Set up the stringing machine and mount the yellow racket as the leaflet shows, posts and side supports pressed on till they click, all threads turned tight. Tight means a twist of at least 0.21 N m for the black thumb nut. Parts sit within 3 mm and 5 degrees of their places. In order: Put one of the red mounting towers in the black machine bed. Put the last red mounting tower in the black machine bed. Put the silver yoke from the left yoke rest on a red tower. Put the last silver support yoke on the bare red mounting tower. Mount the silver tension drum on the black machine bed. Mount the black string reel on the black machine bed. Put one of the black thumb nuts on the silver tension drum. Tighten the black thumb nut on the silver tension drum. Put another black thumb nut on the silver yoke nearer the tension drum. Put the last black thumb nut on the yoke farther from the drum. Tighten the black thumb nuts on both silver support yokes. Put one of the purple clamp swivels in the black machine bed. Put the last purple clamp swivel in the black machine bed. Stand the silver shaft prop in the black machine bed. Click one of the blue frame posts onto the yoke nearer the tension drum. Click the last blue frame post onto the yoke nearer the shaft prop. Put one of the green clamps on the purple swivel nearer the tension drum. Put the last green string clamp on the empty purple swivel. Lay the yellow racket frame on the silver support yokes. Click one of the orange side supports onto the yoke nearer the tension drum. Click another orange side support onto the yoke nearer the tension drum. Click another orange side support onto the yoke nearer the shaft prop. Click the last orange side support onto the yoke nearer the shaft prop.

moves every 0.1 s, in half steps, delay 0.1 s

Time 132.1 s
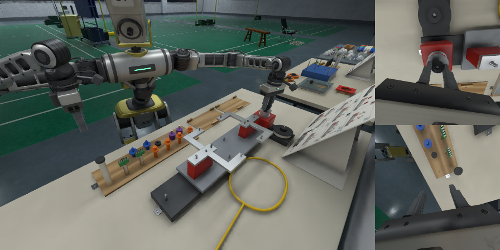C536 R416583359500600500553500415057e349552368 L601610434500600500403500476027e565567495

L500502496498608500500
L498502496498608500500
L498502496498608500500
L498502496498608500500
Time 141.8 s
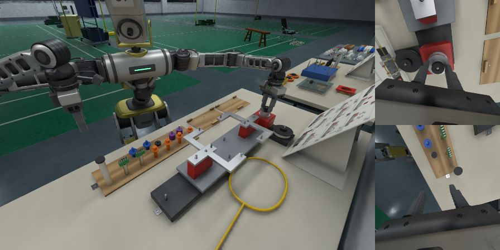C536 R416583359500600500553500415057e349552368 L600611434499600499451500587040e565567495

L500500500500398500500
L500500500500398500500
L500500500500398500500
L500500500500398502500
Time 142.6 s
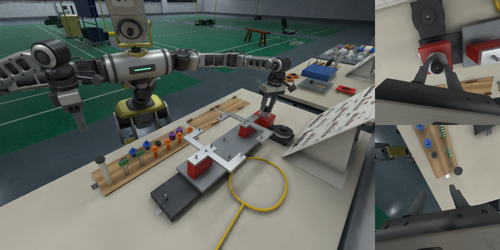C536 R416583359500600501553500415057e349552368 L600611434499600499408499460040e565568496

L500500500500398500500
L500498500500398500500
L500500500500398502500
L500500500500398500500
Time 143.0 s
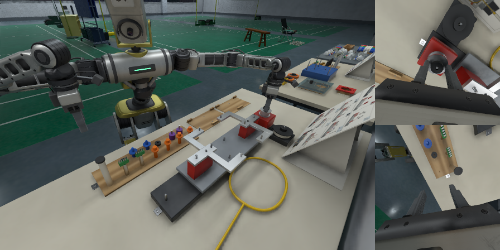C536 R416583359500600500553500415057e349552368 L600610434499600499464499407040e565567496

L500500500502398500500
L500500500502400502500
L500502500500400502500
L500500500500398500500
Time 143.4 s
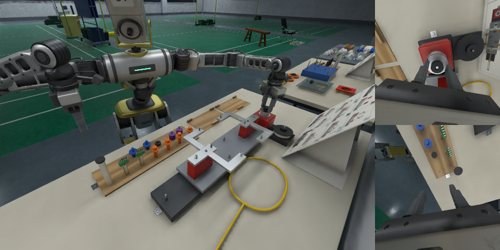C536 R416583359500600501553500415057e349552368 L601611434499600500548500412040e565567495

L500500500500398500500
L500500500500398500500
L500500500502408500500
L500500500502446502500
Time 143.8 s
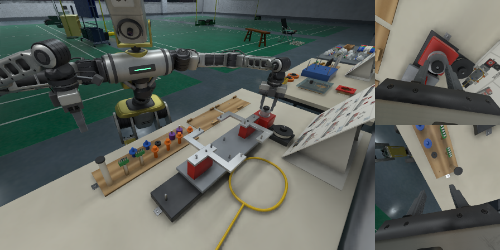C536 R416583359500600500553500415057e349552368 L601611434500600499593500463040e565567496

L500500500500482502500
hold
hold
L500500500500502500479
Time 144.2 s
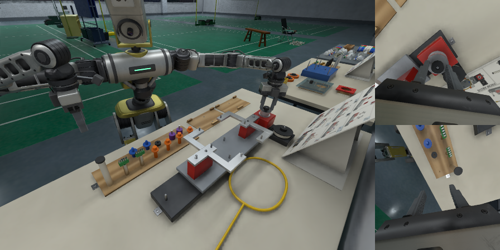C536 R416583359500600500553500415057e349552368 L601610434499600500599501487040e565567495

hold
hold
hold
L498500500500510500500
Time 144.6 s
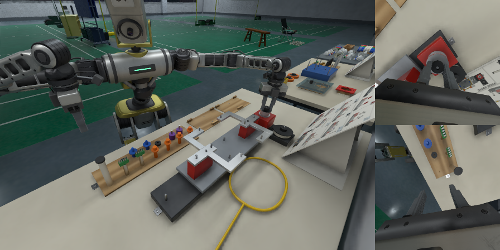C536 R416583359500600500553500415057e349552368 L601611434499600500599501486028e565567495

L498500500500550500500
L498500500498590500500
L500500500498606498500
L500500500498608498500
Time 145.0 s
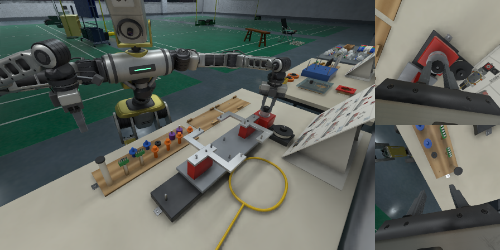C536 R416583359500600501553500415057e349552368 L600611434499600499582501443028e565567495

L500500500500608498500
L500500500500608500500
L500500498498608500500
L500500498498608500500
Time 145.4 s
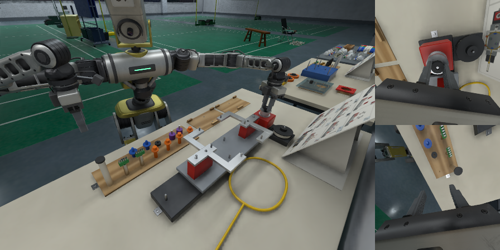C536 R416583359500600500553500415057e349552368 L600611434499600500514500401028e565568495

L500500498498608498500
L500500498498610498500
L500500498498610500500e500492504
L500500498500608500500
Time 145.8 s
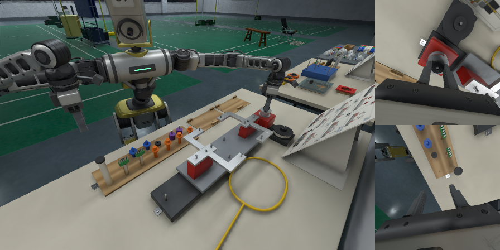C536 R416583359500600500553500415057e349552368 L601611434499600500444499417027e565568496

L500500496498608500500
L500500496498608500500
L500500496498608500500
L498500496498608500500
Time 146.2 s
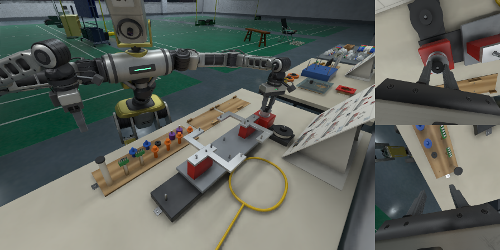C536 R416583359500600500553500415057e349552368 L601611434499600500401499485027e565567496

L498500496498608500500
L498500496498606500500
L498500496498594500500
L498500496498580500500
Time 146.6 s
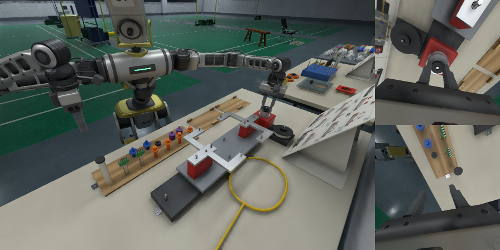C536 R416583359500600500553500415057e349552368 L601611434499600500422499562027e565567495

L498500496498574500500
L498500496496576500500
L498500496498576500500
L500500498498568500500
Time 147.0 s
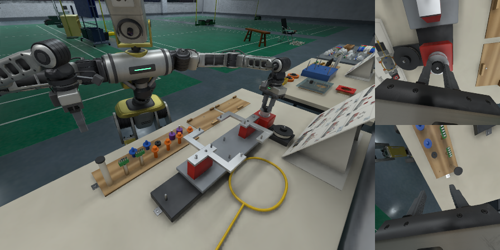C536 R416583359500600500553500415057e349552368 L600611434500600500468500595029e565567496

L500500498498542500500
L502500498500516500500
hold
hold
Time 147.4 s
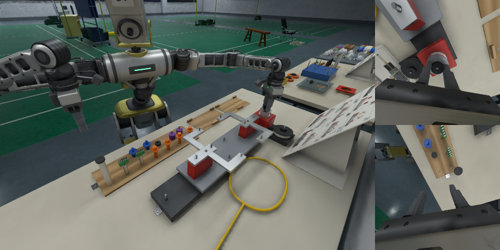C536 R416583359500600500553500415057e349552368 L600611434499600500500500600029e565567496

L500500500
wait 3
L500500500500500500517
hold
hold
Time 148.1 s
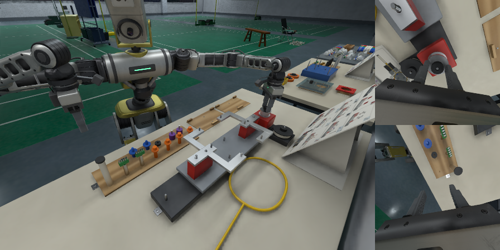C536 R416583359500600500553500415057e349552368 L600611434499600500501500600046e565567496

hold
L500498500
L496476498500496500500
L488452495500494500500
L455454486500490500500
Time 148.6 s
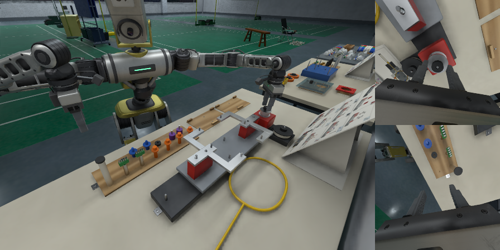C536 R416583359500600500553500415057e349552368 L600607434499600500499500600046e565567495

L423468478500486500500
L407484475500482500500
L400498473500482500500
L400504473500482502500
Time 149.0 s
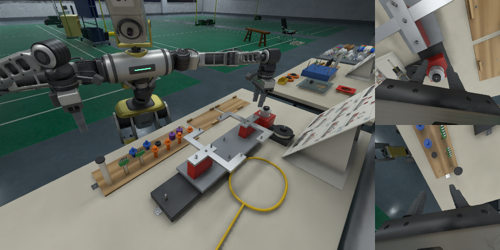C536 R416583359500600501553500415057e349552368 L583601429500600499488501599046e565566496

L400504471500482502500
L398504471500482502500
L398504473500484502500
L398504473500484502500
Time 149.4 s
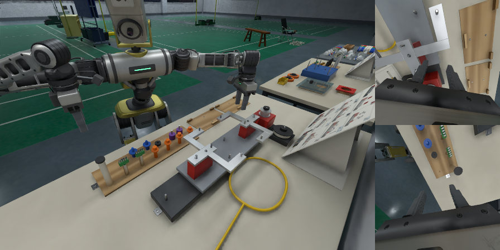C536 R416583359500600500553500415057e349552368 L557602422500600499473501596046e566568491

L400504471500482500500
L400504471500482500500e505510436
L400504471500482502500e502502430
L400504473500482502500e500486428
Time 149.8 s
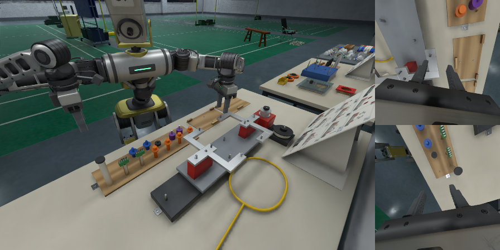C536 R416583359500600500553500415057e349552368 L535603416500600499460501592046e567570477

L400504473500482502500e496480422
L400502471500482502500e492476416
L400504471500482502500e483480409
L400504473500482500500e471488399
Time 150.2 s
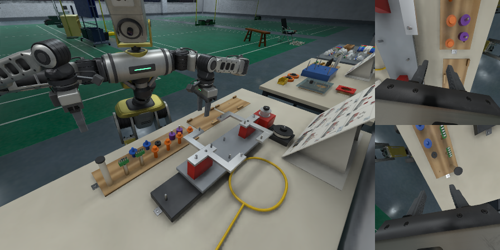C536 R416583359500600500553500415057e349552368 L515603411500600500450500586046e566566463

L400502473500482500500e465478402
Re498494502 L400502471498482502500e457474406
L400504471498484502500e445482407
L400506473500484502500
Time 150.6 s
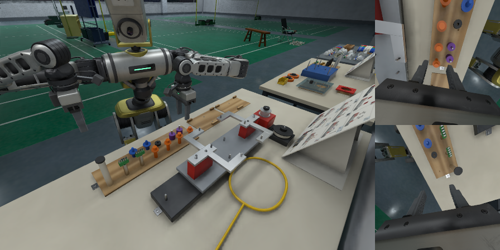C536 R416583359500600500553500415057e348551368 L493604405500600500439500579046e557562441

L402506473500482502500
L409524475500482500500
L417546476498482500500
L443570483498482502500
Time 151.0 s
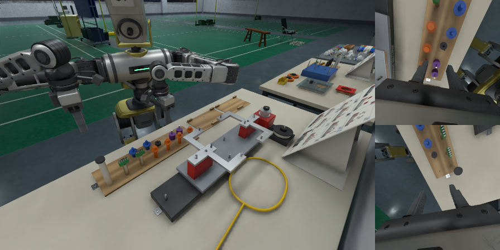C536 R416583359500600500553500415057e348551369 L472608399500600500429500570046e542561422

L472586491500484502500
L490582497500488502500
L496564500498492500500
L500536500
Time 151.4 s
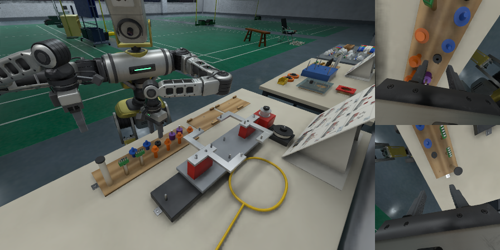C536 R416583359500600500553500415057e348551369 L466627397500600500421500561046e535571417

hold
hold
hold
L500500500
Re500508500 L500502500500500500490
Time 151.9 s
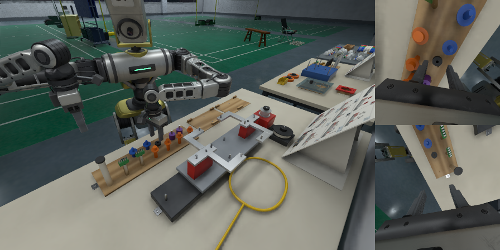C536 R416583359500600500553500415057e348551369 L466628397500600499421500561046e535572417

L502522504502500500500
L504542506
L504544502
L500536500
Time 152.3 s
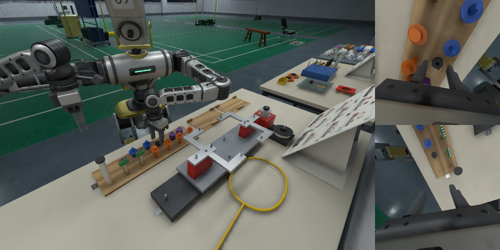C536 R416583359500600500553500415057e349552368 L466635398500600500421500561044e535577418

L500520500
hold
hold
hold
hold
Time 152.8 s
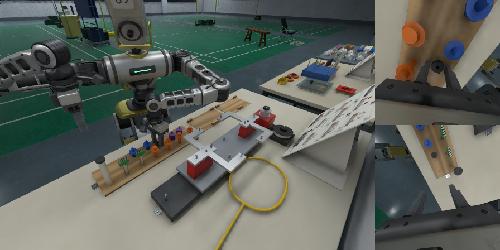C536 R416583359500600500553500415057e349552368 L466638398500600500421500561036e535578418

hold
L500500500500500500464
hold
hold
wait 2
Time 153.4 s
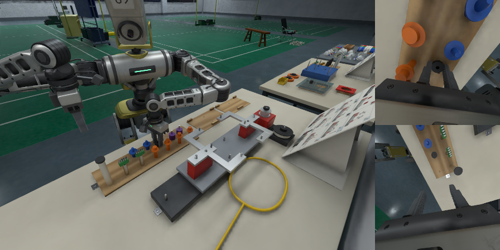C536 R416583359500600500553500415057e349552368 L466638398500600500421500561027e535578418

L500498500
L500488500
L500470500
L504450500
L512432501
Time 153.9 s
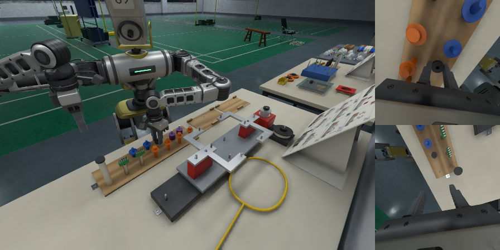C536 R416583359500600501553500415057e349552368 L467631398500600500421500561027e536575418

L526426505
L550428507
L575440510
L591456511
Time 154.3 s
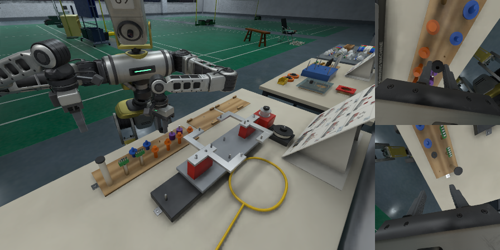C536 R416583359500600501553500415057e349552368 L475617399500600500421500561027e541568422

L597470513
L599476515502500500500
L599476515
L599476515
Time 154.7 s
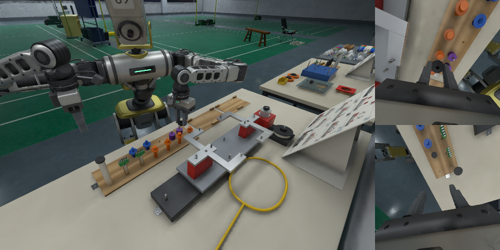C536 R416583359500600501553500415057e349552368 L497610402499600500421499561027e556565438

L599476513
L599474513
L601476515
L601476515
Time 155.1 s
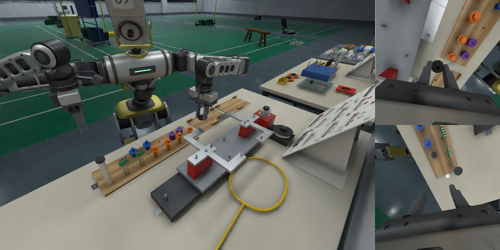C536 R416583359500600501553500415057e349552368 L522604405499600500421499561027e565563461

L599476513
L599476513
L599476515e503488548
L599476515
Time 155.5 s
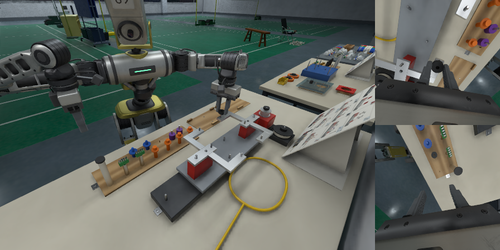C536 R416583359500600501553500415057e349552368 L544599408499600501421499561027e567562474

L599476513
L599476513
L599482513
L597500513
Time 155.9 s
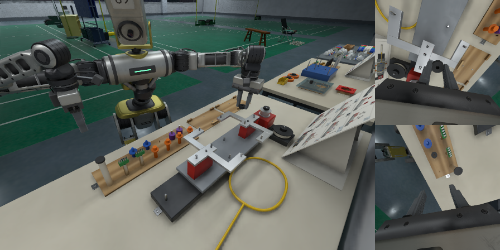C536 R416583359500600500553500415057e349552368 L566594411499600500421499561027e567561480

L579520512
L546540508
L518542501
L504526500
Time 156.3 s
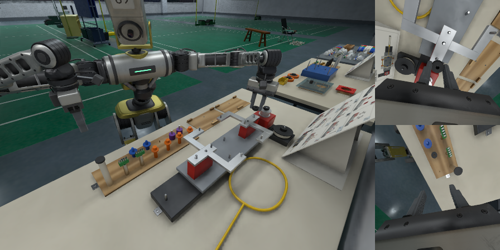C536 R416583359500600500553500415057e349552368 L578601413499600501421499561027e567563482

L500510500
hold
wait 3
L500502498
L500506498
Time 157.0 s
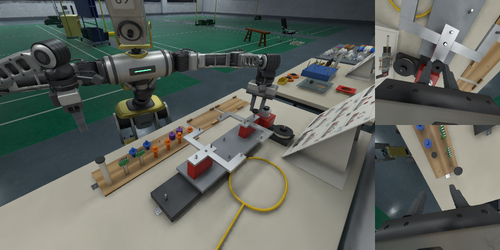C536 R416583359500600500553500415057e349552368 L578602413500600501421499561027e567563482

L500508498498500500500
L500508500
L500508500
L500510500
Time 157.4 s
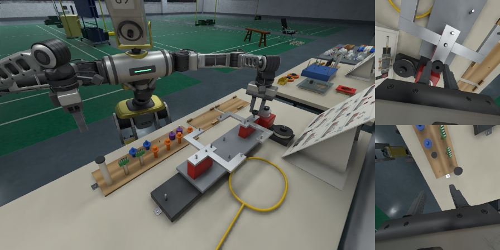C536 R416583359500600500553500415057e349552368 L578604413500600500421500561027e567564483

L498510500
L500512500
L500512500
L500508500
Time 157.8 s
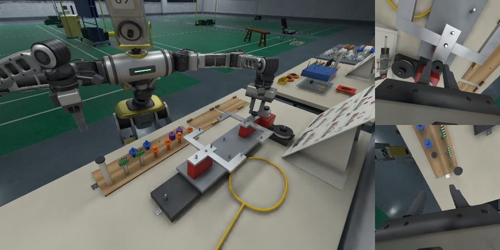C536 R416583359500600500553500415057e349552368 L578606413500600500421500561027e567564483

hold
hold
R512528507500496500488
R525556515500494500500
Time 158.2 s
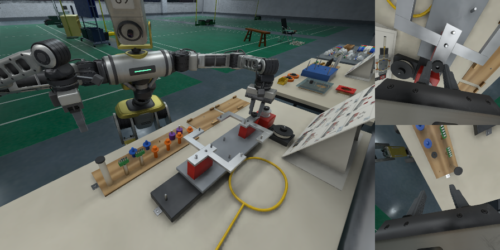C536 R417586360500600501554500416053e349553368 L578606413500600500421500561027e567564483

R533576520500492500500
R539590524500488500500
R543594524500488500500
R543594526500488500500
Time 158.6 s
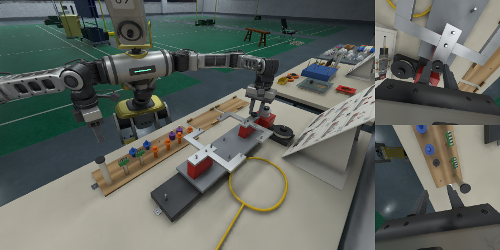C536 R425605365499600501560501420045e354558364 L578606413500600500421500561027e567564483

R541594526500488498500
R537592522500488498500e537530478
R527578515500492500500e531524484
R517560509500496500500
